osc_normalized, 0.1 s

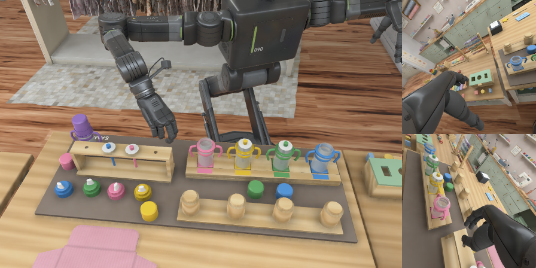R 363 -465 184, 0 1 -100, 91 41 1, 21, tips 15 29 124, 23 65 125, 7 65 125, -10 41 66, -21 39 59. L 373 243 352, 0 0 -100, -100 0 0, 96, tips 15 12 123, 21 -106 124, 4 -106 125, -13 -107 122, -28 -104 102. Base. Camera 1028 -556 855, -67 20 -71, 30 95 -1

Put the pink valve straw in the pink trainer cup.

[-0.036, -0.134, -0.005, -0.002, -0.001, -0.007, 0.57, 0.000, 0.000, 0.000, 0.000, 0.000, 0.000, 0.000, 0.000, 0.000, 0.000, 0.000, 0.000, 0.000, 0.000, 0.000, 0.000, 0.000, 0.000, 0.000, 0.000, 0.000, -1.00, 0.000, 0.000, 0.000, 0.000, 0.000, 0.000, 0.000, 0.000, 0.000, 0.000, 0.000, 0.000, 0.000, 0.000, 0.000, 0.000, 0.000, 0.000]
